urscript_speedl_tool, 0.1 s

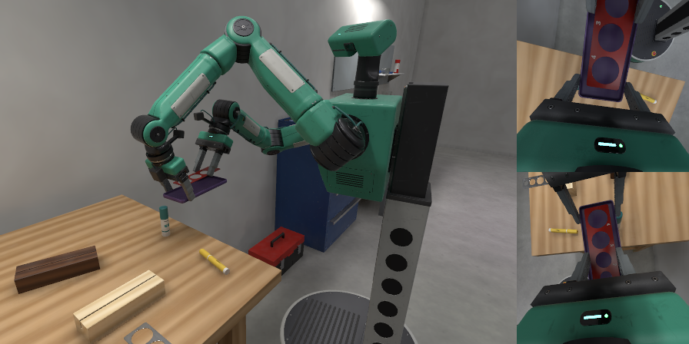R -170 315 892, -32 82 -48, -83 0 56, 49. L -227 352 803, 21 93 30, 83 0 -56, 84. Camera 505, 0 34 94, 100 -1 0

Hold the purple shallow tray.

speedl(in_tool([-0.026, -0.003, 0.065, 0.00, 0.00, 0.00]), a=5) # right
rq_move(162) # right
speedl(in_tool([0.000, 0.000, 0.000, 0.00, 0.00, 0.00]), a=5) # left
rq_move(92) # left
